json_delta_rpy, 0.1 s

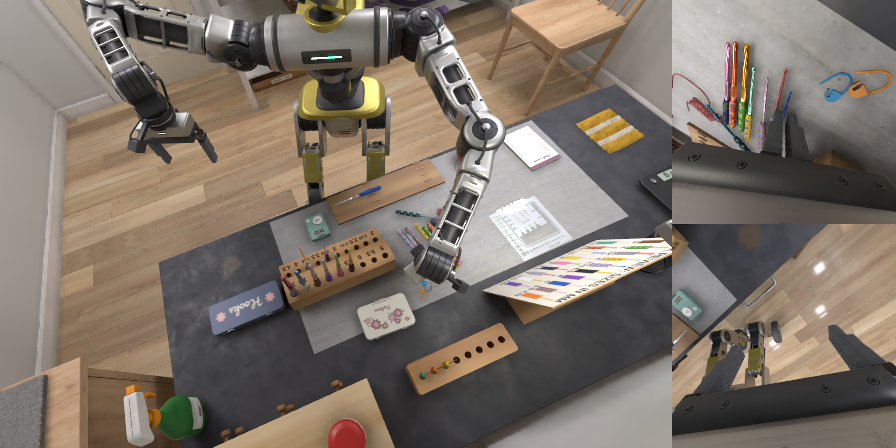R 323 -336 254, 0 0 -100, 0 -100 0, 110. L 487 243 18, -42 5 -91, 57 -77 -30, 6. Base. Camera 822 113 835, -47 -12 -87, -6 99 -10

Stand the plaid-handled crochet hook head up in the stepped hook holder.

{"left": {"position": {"x": 0.4, "y": -0.2, "z": -0.4}, "rotation": {"roll": -1.6, "pitch": -1.1, "yaw": -0.5}, "grip": 0.07}}
